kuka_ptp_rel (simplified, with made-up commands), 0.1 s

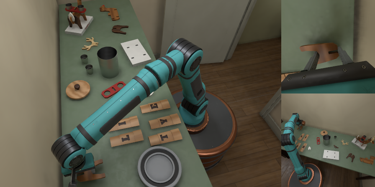R joints -26 19 82 0 78 116, 770 343 44, 0 0 -100, 100 0 0, 61. Camera 628 664 894, -18 -60 -78, -96 29 0

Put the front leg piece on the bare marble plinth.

PTP_REL {A1 -0.01, A2 -0.03, A3 -0.22, A4 0.00, A5 0.25, A6 0.01}
GRIP(51.7)
